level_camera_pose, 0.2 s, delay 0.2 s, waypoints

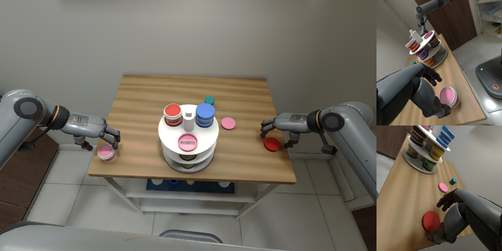R 304 550 328, 1 100 3, -81 -1 58, 63, tips 17 7 123, 27 87 125, 6 86 124, -13 40 67. L -274 514 283, 1 100 0, -99 1 -17, 62, tips 17 -8 124, 27 -86 125, 6 -86 125, -13 -40 67. Base. Head 5 55. Camera 590, 0 82 57, 100 0 0
R576638332501600503419499558063t500500500i500500500m500500500r500500500 L432628321501600500401501483062t500500500i500500500m500500500r500500500 B500500500 E500500

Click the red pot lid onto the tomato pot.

R576644332501600502419499558052t500509500i499492500m500492500r500500499 L432628321501600500401501483063m500499500 E499500
